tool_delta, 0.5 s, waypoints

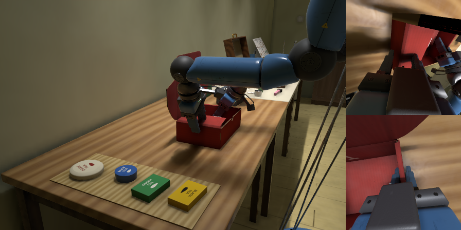R 176 370 1092, -43 84 33, 47 -10 88, 17. L 81 315 871, 24 87 43, 41 -50 76, 50. Base. Camera 396, -1 31 95, 100 2 0

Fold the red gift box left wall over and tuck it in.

R499501504498501499496 L501507511523500500501 B500500500
